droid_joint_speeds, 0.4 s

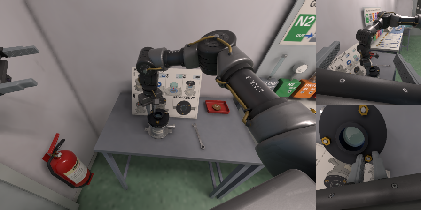R joints 101 14 -114 76 -72 15 139, 602 -160 138, 0 0 -100, -24 97 0, 18. L joints 65 41 -23 92 -63 41 -131, 554 181 476, 0 -100 4, -94 -1 -34, 110. Torso joints 758. Base. Camera 128 -28 639, 69 -25 -68, -34 -94 0

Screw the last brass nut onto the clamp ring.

[0.23, 0.01, -0.14, 0.12, 0.07, 0.19, -0.03, 0.84, 0.00, 0.00, 0.01, 0.01, 0.00, 0.00, 0.00, 0.00, 0.001, 0.000, 0.000, 0.000]
